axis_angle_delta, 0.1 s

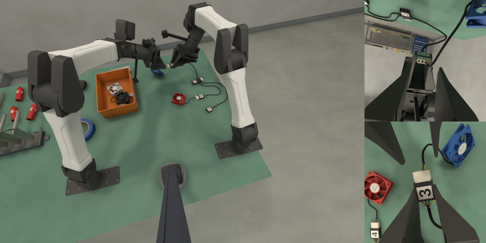R 491 -106 110, -13 49 -87, 98 17 -5, 23. L 484 -54 124, 16 -88 -46, 98 19 -2, 36. Camera -97 -15 627, 46 -11 -88, -23 -97 0

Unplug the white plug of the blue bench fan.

right position: 0.0 0.0 0.0; rotation: -0.67 -0.45 -0.59 0.1; gripper: 1.9
left position: 0.1 -1.0 -0.4; rotation: -0.43 0.80 -0.41 0.7; gripper: 3.7
